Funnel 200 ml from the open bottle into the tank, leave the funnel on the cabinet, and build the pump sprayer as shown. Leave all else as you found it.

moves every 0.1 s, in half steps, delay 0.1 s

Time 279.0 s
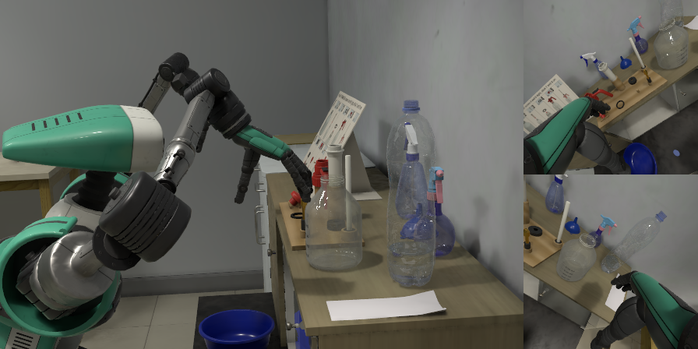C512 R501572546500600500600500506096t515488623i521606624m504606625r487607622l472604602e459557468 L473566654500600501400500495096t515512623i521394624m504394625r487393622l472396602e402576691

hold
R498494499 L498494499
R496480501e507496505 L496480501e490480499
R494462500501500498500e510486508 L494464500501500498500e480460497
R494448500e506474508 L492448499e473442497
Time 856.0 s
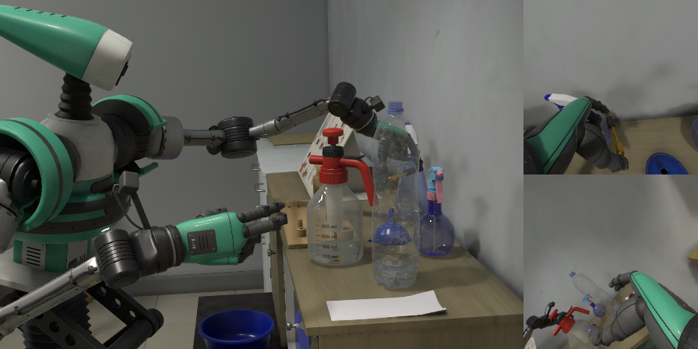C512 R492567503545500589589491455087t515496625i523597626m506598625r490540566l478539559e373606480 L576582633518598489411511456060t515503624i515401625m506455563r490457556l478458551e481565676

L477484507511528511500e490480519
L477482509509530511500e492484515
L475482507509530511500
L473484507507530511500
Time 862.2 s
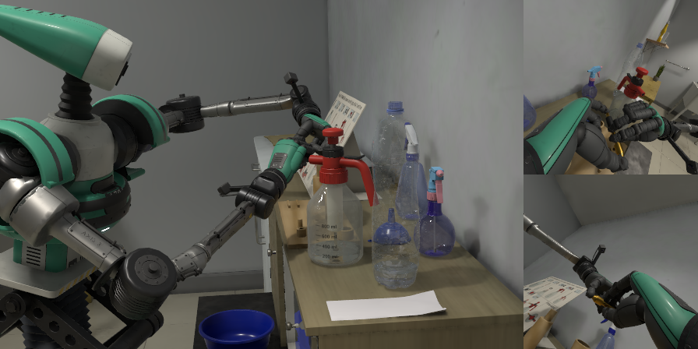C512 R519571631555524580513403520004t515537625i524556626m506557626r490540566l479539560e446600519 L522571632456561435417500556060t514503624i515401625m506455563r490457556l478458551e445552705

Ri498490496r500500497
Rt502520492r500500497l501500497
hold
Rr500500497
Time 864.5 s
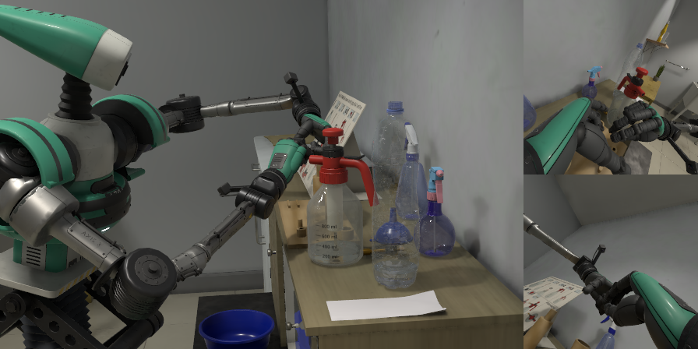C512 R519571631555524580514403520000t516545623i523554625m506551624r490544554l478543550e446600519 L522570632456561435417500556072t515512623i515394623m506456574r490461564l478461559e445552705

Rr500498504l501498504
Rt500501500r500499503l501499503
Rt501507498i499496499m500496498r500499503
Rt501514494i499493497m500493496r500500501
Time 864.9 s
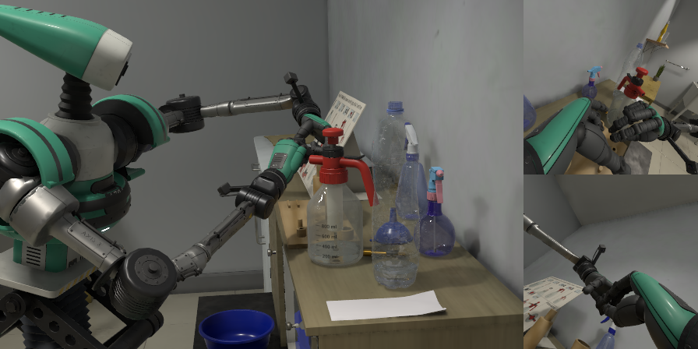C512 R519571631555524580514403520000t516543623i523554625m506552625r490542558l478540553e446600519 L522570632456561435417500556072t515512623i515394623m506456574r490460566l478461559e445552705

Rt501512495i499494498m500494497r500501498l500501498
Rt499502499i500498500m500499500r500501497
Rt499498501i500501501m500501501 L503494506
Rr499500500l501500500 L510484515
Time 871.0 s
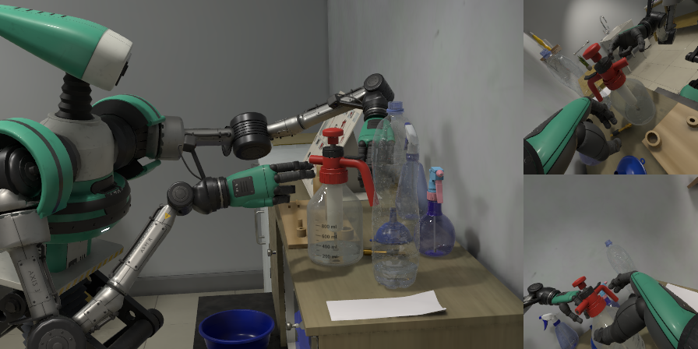C512 R511568571569513571572473435076t515501625i523592625m506592625r490540566l479539560e408624513 L554582605496599489523512597025t515473624i524434626m506434625r490460566l479460560e490561658

R505502472525510525500e522490488 L505554438
R503502476523510523500e521492494 L505556442
R502498482516508516500 L504554452
R501500492 L500554466
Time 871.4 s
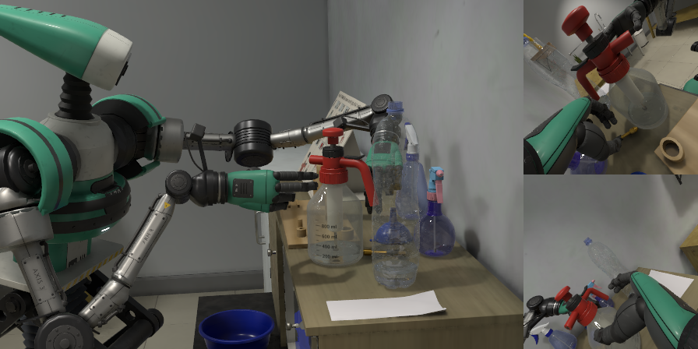C512 R512568565572513569569498428076t515501625i523592625m506592625r490540566l479539560e412622512 L555593592497599490525511596025t515473624i524434626m506434625r490460566l479460560e491564650

L501548478
L500544484
L499534488
L499518494
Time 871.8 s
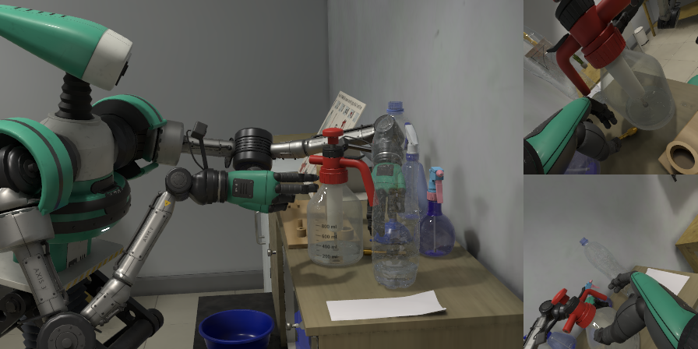C512 R512568565572514568569500427076t515501625i523592625m506592625r490540566l479539560e413622512 L555603588497599490525511596025t515473624i524434626m506434625r490460566l479460560e491569647

hold
hold
hold
L500512498504502498500t500498500i500502500
L500524496508504497500t500494499i500504499m500502499r500500498l500500499
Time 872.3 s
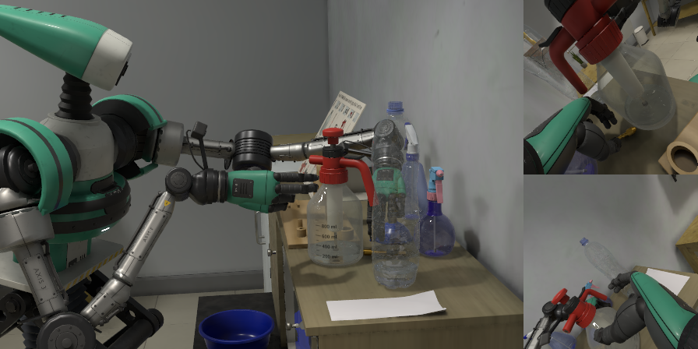C512 R512568565572514568569500427076t515501625i523592625m506592625r490540566l479539560e413622512 L555604587497599489525511596025t515473624i524434626m506434625r490460566l479460560e491570646

L501528494510504497500t500498500i500503500m500502500r500500499l500501500
L501524494508504497500t500498500
L500518496t500495499i499503500m500503500r500500499l500500499
L500514500t499500500i500501500m500500501r500500501l500500501
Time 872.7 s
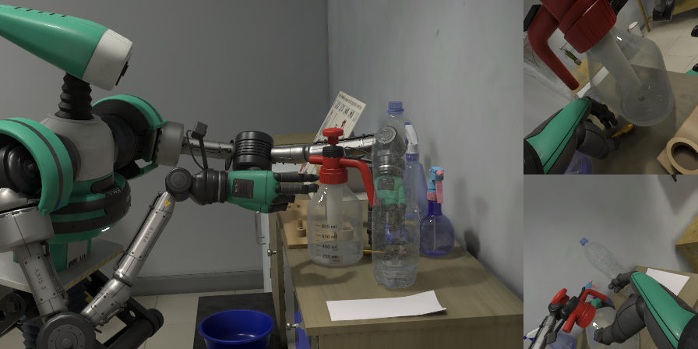C512 R513568565572514568569500427076t515501625i523592625m506592625r490540566l479539560e413622512 L556609587498600495527505596019t515470624i524437625m506435625r490460565l479461559e491570643

L500510500t500501500i500499500m500501500
L498510500i500498500l500500501
L498508500i500499500
L500508500
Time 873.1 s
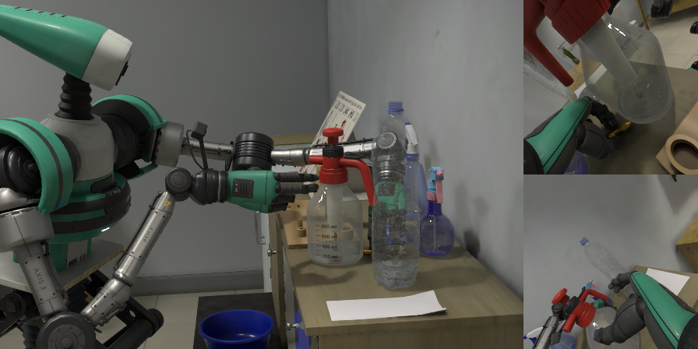C512 R512568565572514568569500427076t515501625i523592625m506592625r490540566l479539560e413622512 L556612586499600496528504596018t515469624i524437626m506437625r490460566l479461560e491571643

hold
L500504500
Lt499500501
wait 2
L500504500t499501500
Lt499497500i500503500m500502500
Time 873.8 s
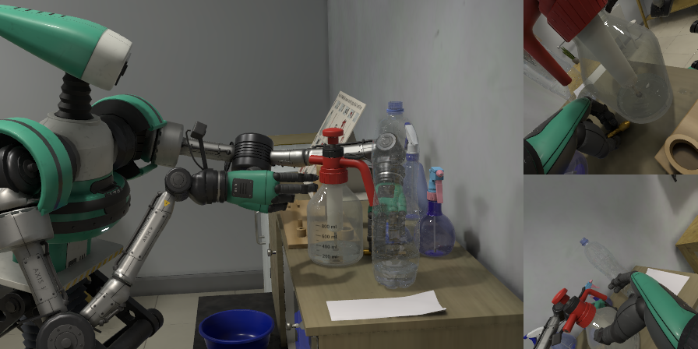C512 R512568565572514568569500427076t515501625i523592625m506592625r490540566l479539560e413622512 L556613587499600496528504596017t515469625i524437625m506437625r490460566l479461560e491571643

L500502500t499494500i500505500m500505500
Li500505500
L500504500500500500500t500493499i500506500m500505500
Lt500493499i500506500m500505500
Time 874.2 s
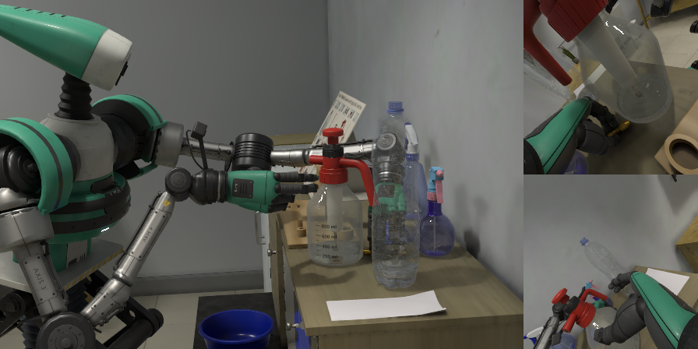C512 R512568565572514568569500427076t515501625i523592625m506592625r490540566l479539560e413622512 L556613587499600496528504596009t515465625i524441626m506441625r490460566l479461560e491571643

Li500506500m500505500
Lt500499500i500502500m500501500
Lt501494498i499503498m500501499r500500499l500500499
Lt501490496i499505497m500503497r500500497l501500497
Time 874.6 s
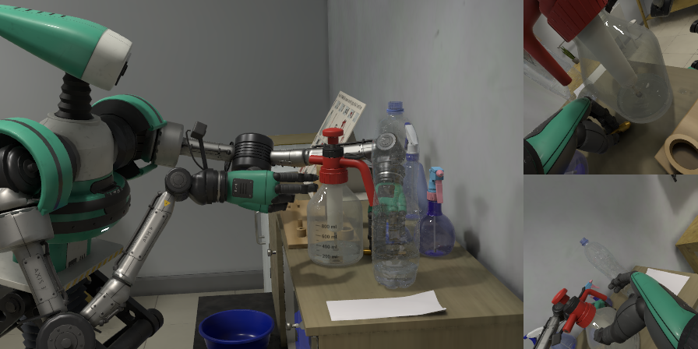C512 R512568565572514568569500427076t515501625i523592625m506592625r490540566l479539560e413622512 L556613587499600496528504596005t515464625i524445626m506444626r490460566l479461560e491571643

Lm500503498
Lt501490497m500504499r500500497
Lr500500497l501500497
Li498505499
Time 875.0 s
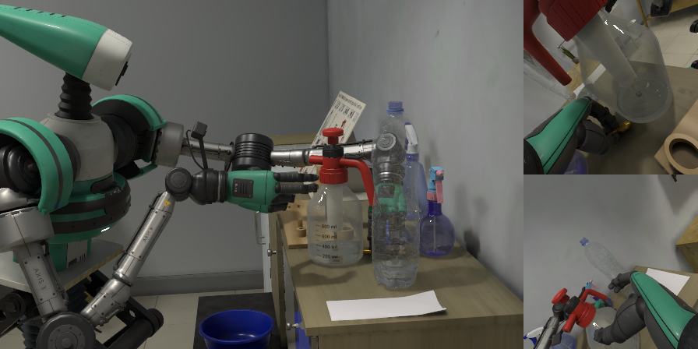C512 R512568565572514568569500427076t515501625i523592625m506592625r490540566l479539560e413622512 L556613587499600496528504596004t515463624i524445625m507444625r490460563l479461557e491572643

Lm499504498r500500497
L500502500r500500497l500500498
hold
hold
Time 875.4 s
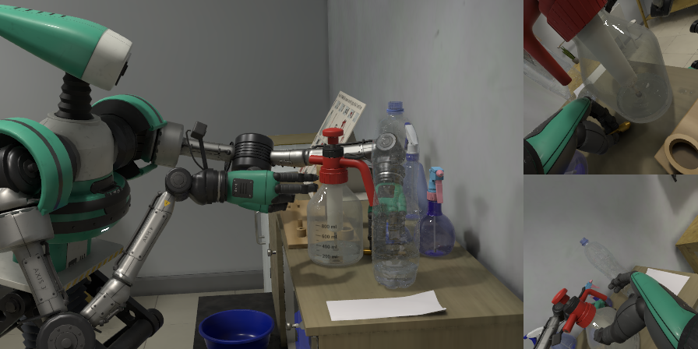C512 R512568565572514568569500427076t515501625i523592625m506592625r490540566l479539560e413622512 L556613587499600496528504596003t515463624i523445626m506444625r491460560l479461554e491571643

Lr499499498l500499498
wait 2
L500498500
L502494500r500499499l500499499
L502490500
L500486498
